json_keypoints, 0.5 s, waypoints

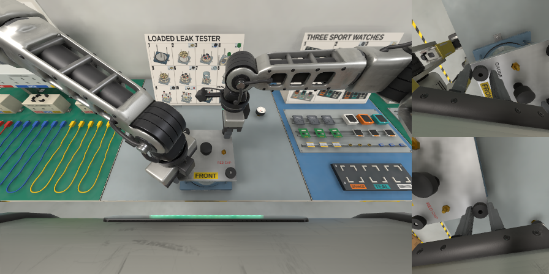R 369 -70 147, 0 0 -100, 100 -1 0, 29. L 229 70 147, 0 1 -100, 85 -53 -1, 40. Base. Head 0 58. Camera 109 0 523, 53 0 -85, 0 -100 0
{"right": {"points": [369.2, -69.9, 267.0, 345.1, -69.7, 147.0, 393.6, -70.1, 147.1]}, "left": {"points": [229.4, 69.6, 267.3, 254.2, 54.5, 147.1, 203.7, 86.2, 147.5]}, "base": [0.0, 0.0, 0.000], "head": [0.000, 1.012]}

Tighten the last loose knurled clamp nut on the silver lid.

{"right": {"points": [368.9, -70.8, 266.9, 362.6, -53.2, 146.9, 376.0, -88.6, 147.0]}, "left": {"points": [228.7, 69.7, 266.8, 252.7, 87.8, 146.9, 204.6, 52.7, 146.8]}, "base": [0.1, 0.0, 0.000], "head": [0.002, 1.012]}
